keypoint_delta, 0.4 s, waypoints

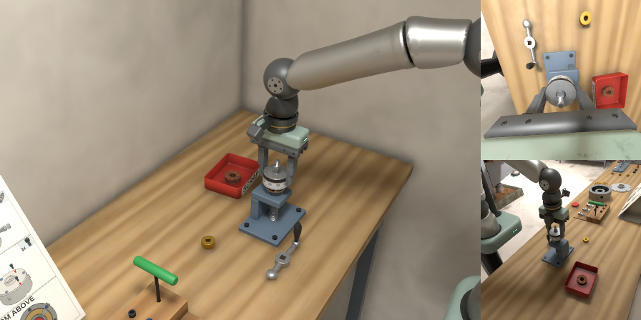R 89 613 856, 0 100 0, -84 0 54, 54. Camera 747, 1 56 83, 100 -2 0

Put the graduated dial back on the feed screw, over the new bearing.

R500500500515500490485500510
